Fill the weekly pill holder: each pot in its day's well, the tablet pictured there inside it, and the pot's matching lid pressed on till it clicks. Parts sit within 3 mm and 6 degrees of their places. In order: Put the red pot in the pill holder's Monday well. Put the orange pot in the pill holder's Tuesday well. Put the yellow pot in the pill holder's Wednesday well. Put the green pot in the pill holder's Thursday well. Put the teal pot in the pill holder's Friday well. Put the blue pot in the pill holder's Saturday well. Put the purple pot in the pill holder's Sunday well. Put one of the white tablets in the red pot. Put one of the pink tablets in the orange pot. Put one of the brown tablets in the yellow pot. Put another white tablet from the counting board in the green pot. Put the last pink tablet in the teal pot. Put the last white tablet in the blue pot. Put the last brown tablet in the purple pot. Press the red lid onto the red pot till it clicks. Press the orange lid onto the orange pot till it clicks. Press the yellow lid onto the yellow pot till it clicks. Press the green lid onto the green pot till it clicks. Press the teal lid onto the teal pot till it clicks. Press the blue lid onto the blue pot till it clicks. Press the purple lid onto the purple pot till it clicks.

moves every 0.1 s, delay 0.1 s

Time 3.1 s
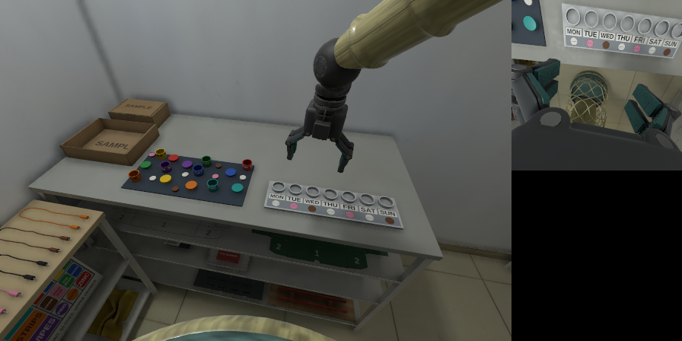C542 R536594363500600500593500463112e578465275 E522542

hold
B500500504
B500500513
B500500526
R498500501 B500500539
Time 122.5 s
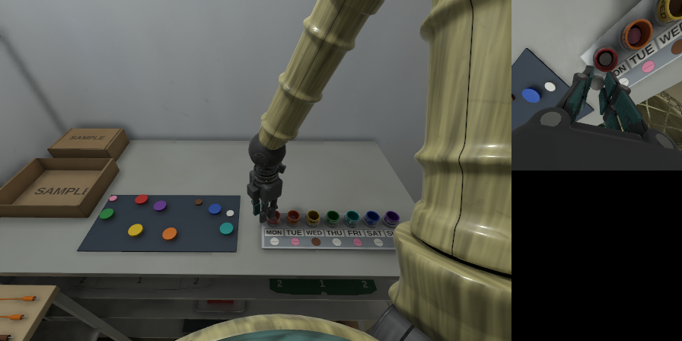C542 R507639357499600500557501418021e547471333 E476542

R552500503500498499500e540499494
R552500504500497499500e542500492
R552500504500497499500e543501490
R552499504500497499500e544502488
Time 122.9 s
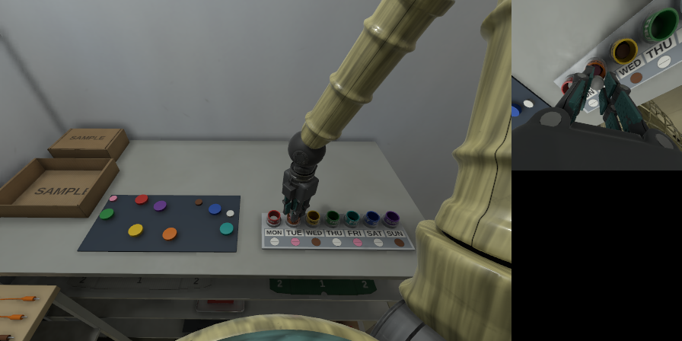C542 R530640359499600500561501421021e567471330 E476542

R551500503e543503486
R546501503501498499500e539504486
R539501504501498499500e532504488
R531503503e520504493
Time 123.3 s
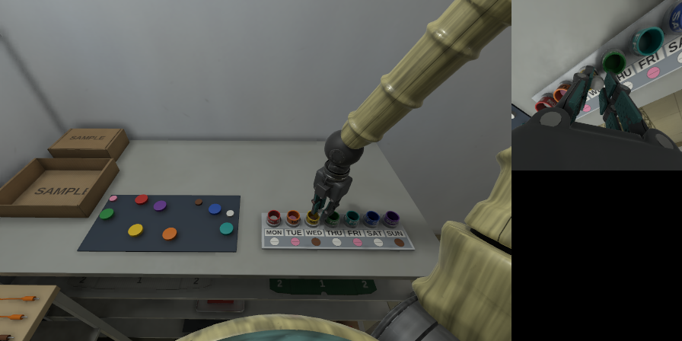C542 R551640360498600500564501423021e588473324 E476542

R522505502500499498500
R511507502
R503508502
R500506501
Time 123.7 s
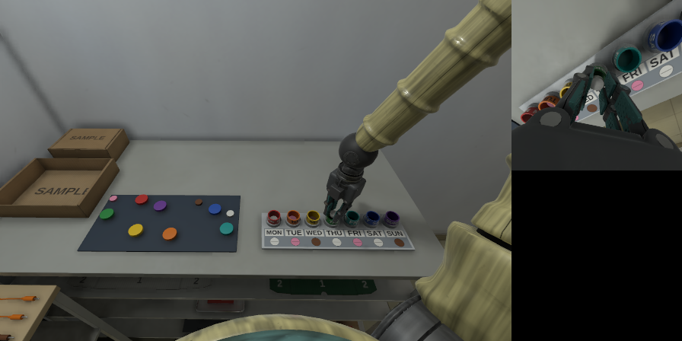C542 R559643361500600500565500424021e594475323 E476542

hold
hold
hold
hold
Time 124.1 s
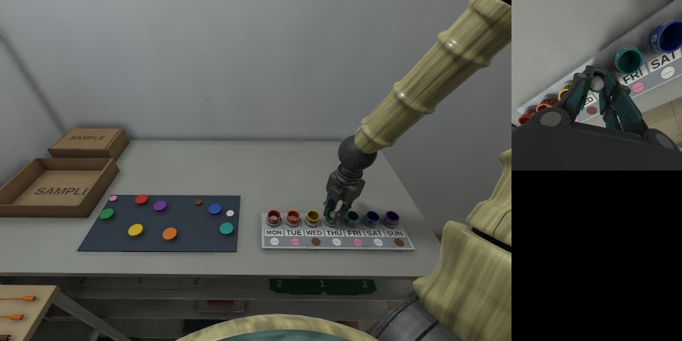C542 R559644361500600500565500424021e591475326 E476542

hold
hold
R500500499500500500516
hold
hold
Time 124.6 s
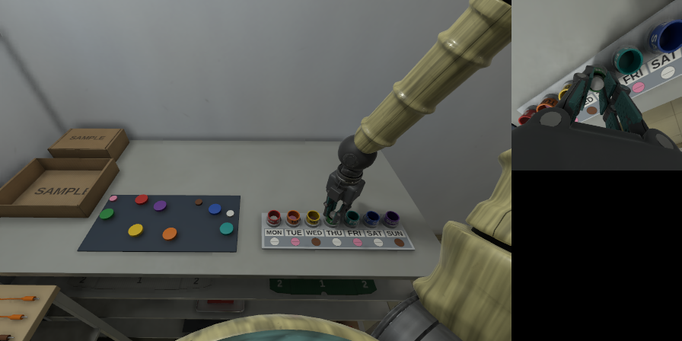C542 R559644361500600500565500424022e591475326 E476542

R499499500
R499497500
R500492500
R500490500
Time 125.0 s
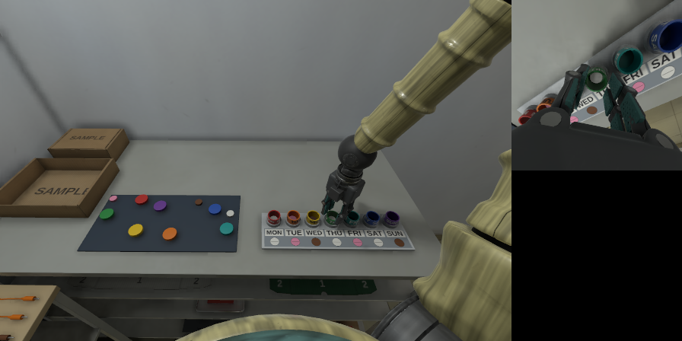C542 R559643361500600500565500424037e592475325 E476542

R499491499
R499494500e509500493
Re508501497
R500500500
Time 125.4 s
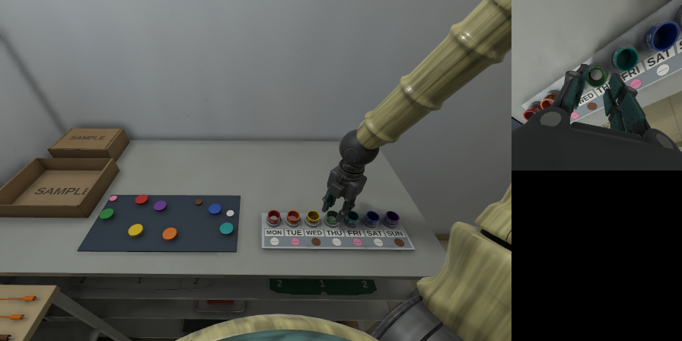C542 R559640361500600500565500424037e595474321 E476542

hold
hold
hold
hold
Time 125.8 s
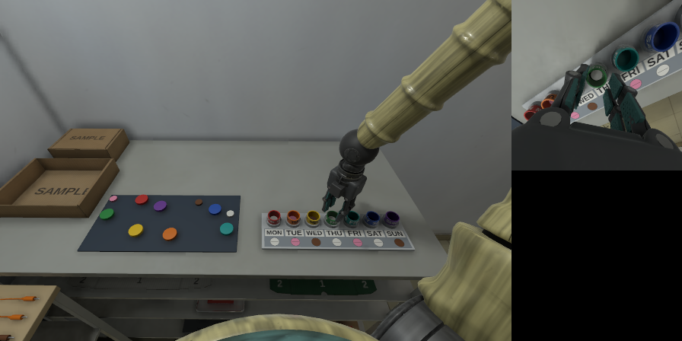C542 R559640361500600500565500424037e596474321 E476542

R494494501
R485488502
R470489503
R457493505e473496512
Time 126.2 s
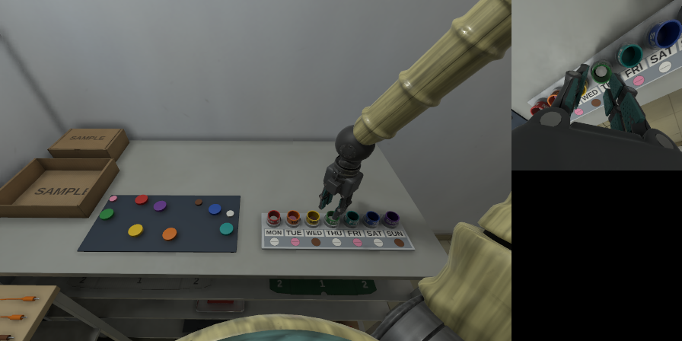C542 R555637362500600500564500424037e595473320 E476542

R450497507e467498517
R448498507e463499519
R448499506e462500518
R447499507e463502517
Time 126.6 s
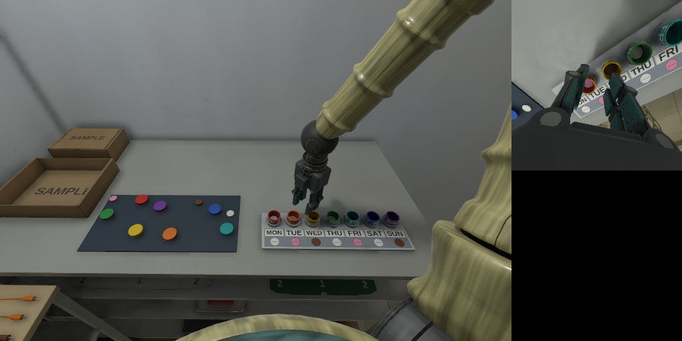C542 R533635364501600500565500424037e580472327 E476542

R447500507e464503516
R447500507e465504515
R447500506e466505513
R447499507e466506512
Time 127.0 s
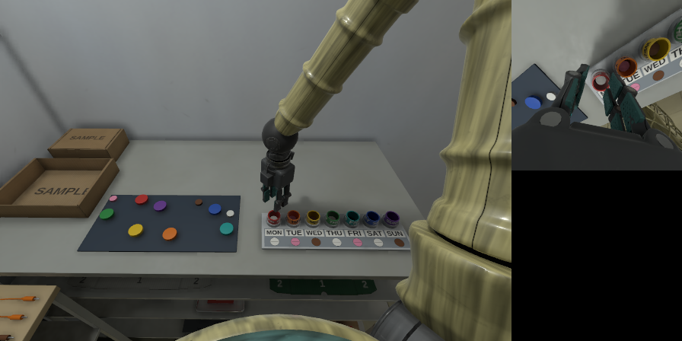C542 R510636367501600500565500424037e562473333 E476542

R447499507e466506512
R447499507e466507511
R447500507e467509510
R447500508e468510509
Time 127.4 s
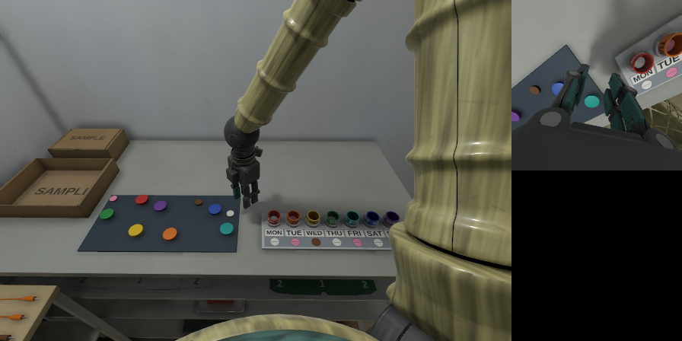C542 R487635369501600500565500424037e546475338 E476542

R448499508e468510508
R448499507e468510508
R447500507e467512507
R447500507e467513506
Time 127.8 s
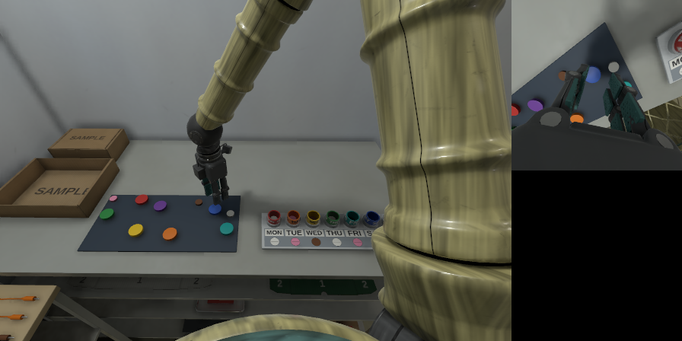C542 R464635372500600500565500424037e531480342 E476542

R448500506e468513506
R448499507e468514505
R448500507e468515504
R448500507e468517504
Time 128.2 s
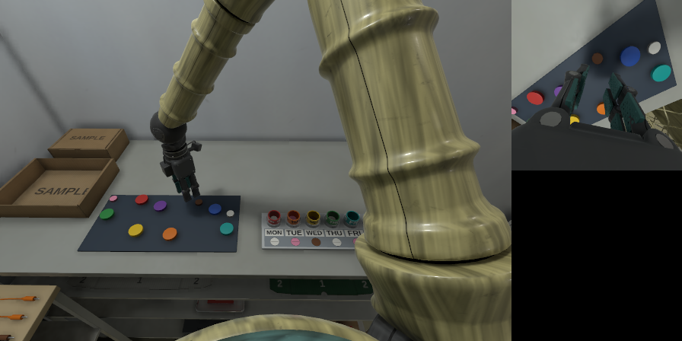C542 R441635375500600500565499424037e516486344 E476542

R447500507e468517503
R448500506e468518502
R449500506e468519502
R448500506e468521501
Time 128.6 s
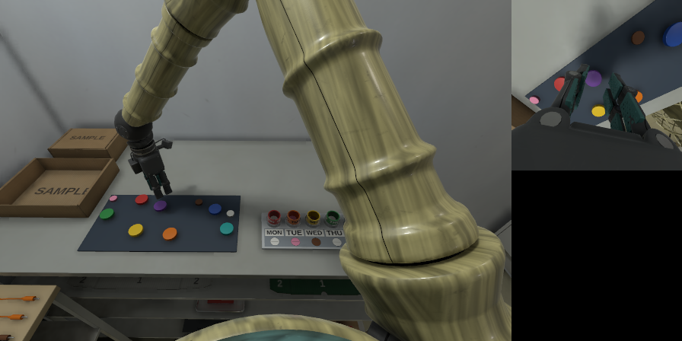C542 R418635378500600499565499424037e502493346 E476542

R448500507e468522500
R448500507e467524499
R448502507e467526499
R449505506e466529499
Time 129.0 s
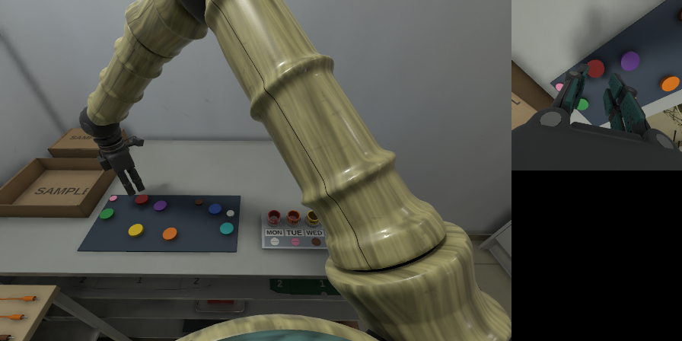C542 R395635380500600499564499424037e487504346 E476542

R453510506e467531498
R459515506e470533499
R470519504e477529500
R481520503e484523501
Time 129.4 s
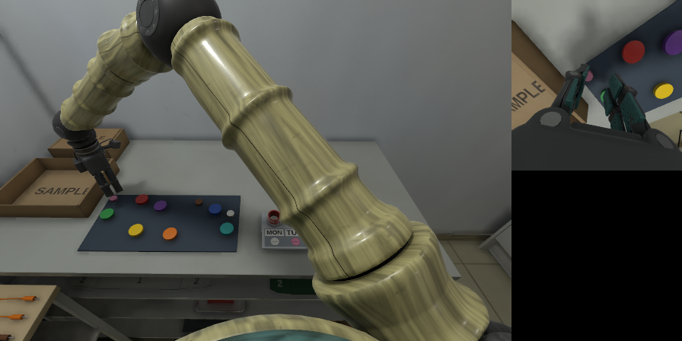C542 R376641382500600499565499424037e473518345 E476542

R492517502e491515501
R498513501e496508501
R500506500501500500500e499502500
hold
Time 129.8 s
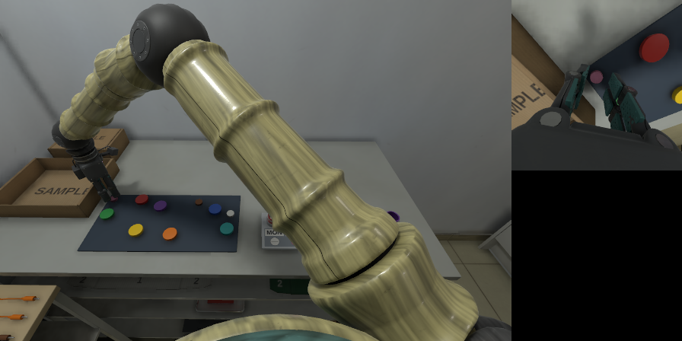C542 R372647383500600499564500424037e468526346 E476542

hold
hold
hold
R500507500
R500514500
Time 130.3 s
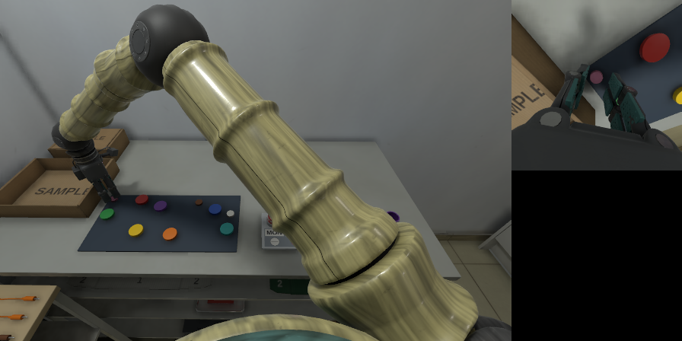C542 R372648383500600500564500424037e468526346 E476542

R499515500
R499510500
R500505499
hold
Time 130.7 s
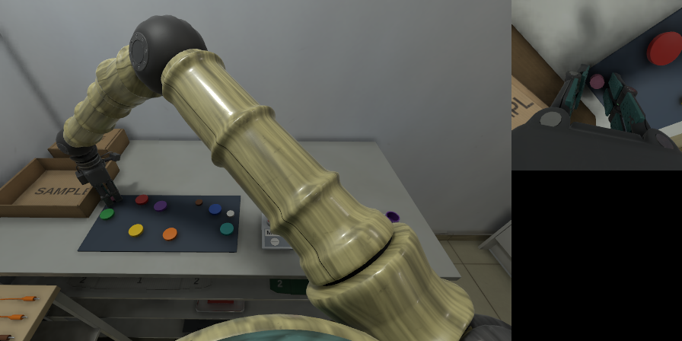C542 R372653383500600500565500424037e466529346 E476542

hold
R500500500500500500481
hold
hold
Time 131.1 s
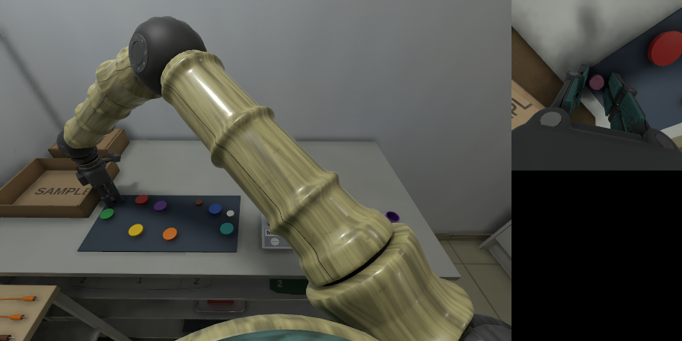C542 R372654383500600500565500424031e466529346 E476542

hold
R500498500
R501490500500500500495
R502479500
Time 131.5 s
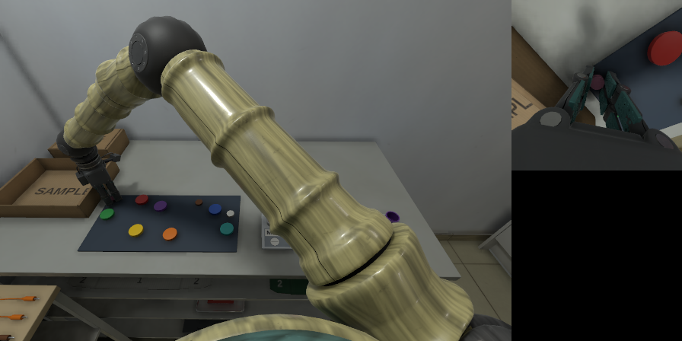C542 R372653383500600500565500424022e466529346 E476542

R508467499e514476498
R517461497e522468499
R531466496e530462499
R543477495e534463501
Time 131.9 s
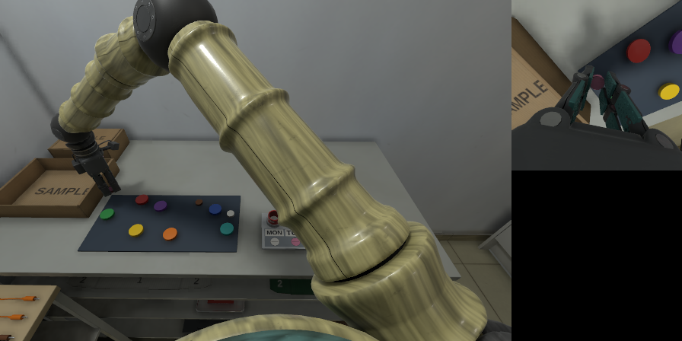C542 R377639382500600501565501424022e472519345 E476542

R550489494e536467502
R552497494e535471502
R553500494e534474502
R553500494e534476502
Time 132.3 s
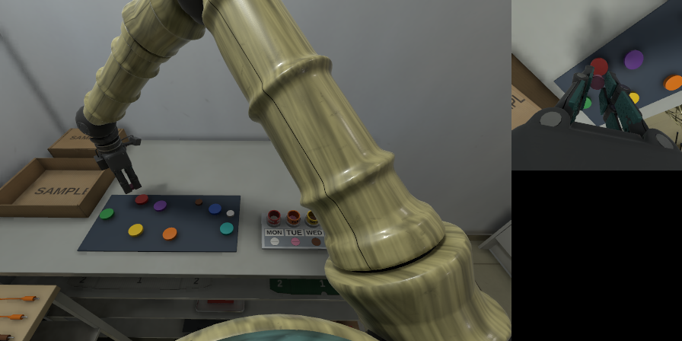C542 R399635380499600501565501424022e487504345 E476542

R554500494e534478501
R554500494e534479499
R553500493e534481499
R553500494e534482498
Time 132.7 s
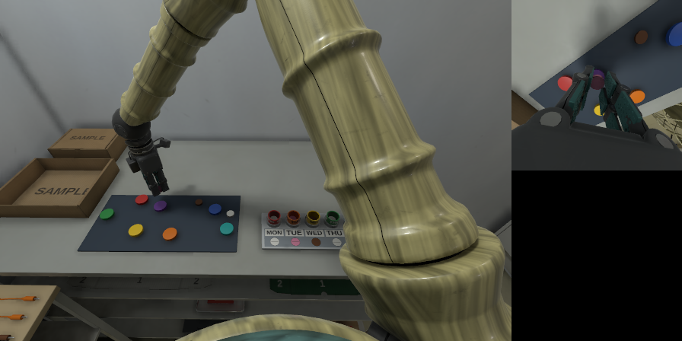C542 R422635377499600500565501424022e502493345 E476542

R552500494e533483497
R552500494e533484497
R552500493e534485496
R553500493e534486495
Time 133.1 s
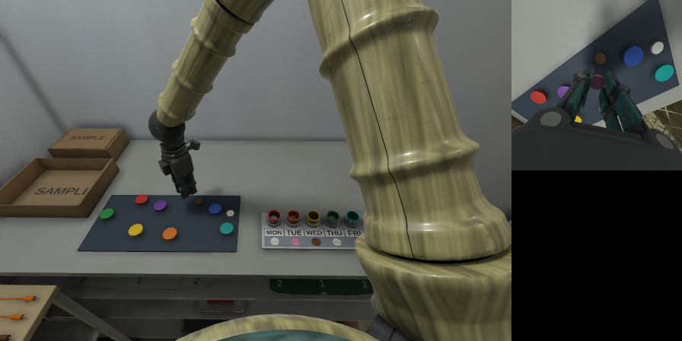C542 R446635375499600500565501424022e517486344 E476542

R553500494e534487495
R552499494
R552500494
R553500493e535490493
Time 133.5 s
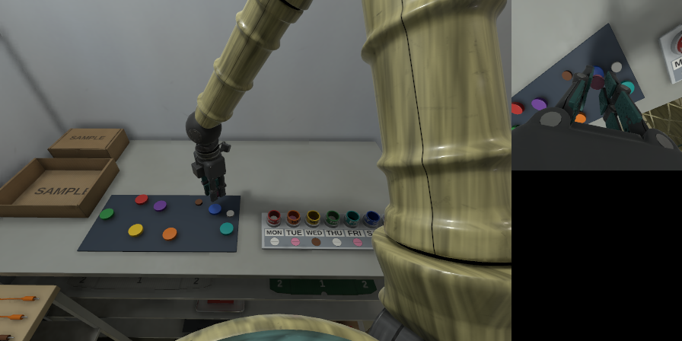C542 R469635372499600500565501424022e532480342 E476542

R552500493
R552500494
R552500494e537493491
R552499494e539494491
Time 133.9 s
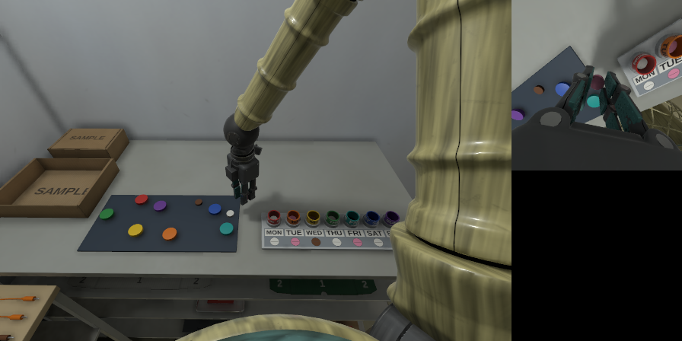C542 R492635370499600500565501424022e547475338 E476542

R553500494500500500500
R553500493
R552500493e537496486
R552500494e538498485
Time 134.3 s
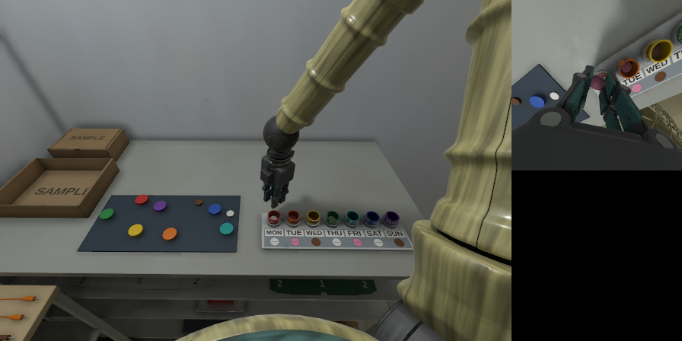C542 R515635367499600500565501424022e565473334 E476542

R552500495e538499483
R553500494e538499482
R553499494e538500480
R552500494e538501479
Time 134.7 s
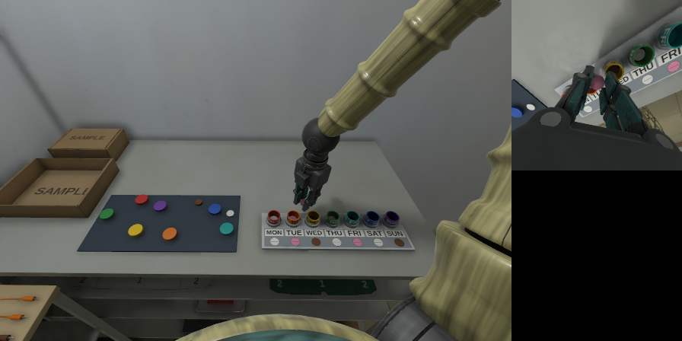C542 R539635365499600500565501424022e584473326 E476542

R552501494
R552502495
R549505495e513498484
R544507496e493493494
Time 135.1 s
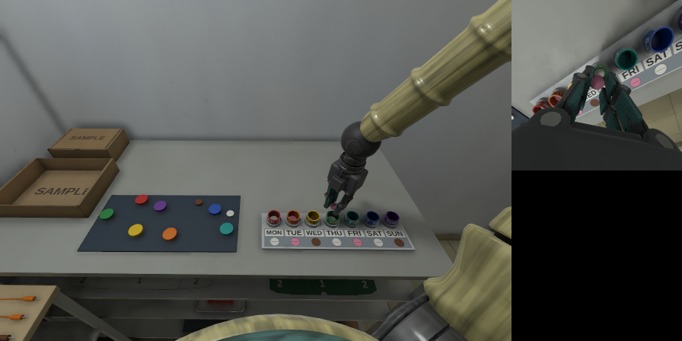C542 R561636362498600501565501424022e601474316 E476542

R534511497e482494505
R523515499e481499515
R512515500e484503518
R504511501e488503514
